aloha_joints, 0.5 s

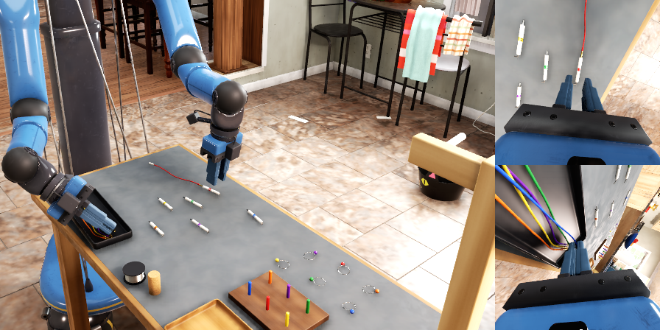R joints 23 13 88 49 -76 -6, 616 -272 32, 62 53 -59, 5 72 70, 3. L joints -18 43 57 5 -109 30, 609 26 51, -17 -4 -98, -18 98 -1, 22. Torso joints 624. Camera 1544 -678 719, -67 57 -48, 64 77 3
[-0.308, 0.756, 0.999, 0.095, -1.904, 0.518, 0.23, 0.410, 0.220, 1.532, 0.849, -1.323, -0.113, 0.03, 0.624]

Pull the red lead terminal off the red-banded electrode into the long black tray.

[-0.307, 0.761, 0.980, 0.108, -1.926, 0.533, 0.23, 0.409, 0.222, 1.530, 0.847, -1.323, -0.112, 0.19, 0.624]
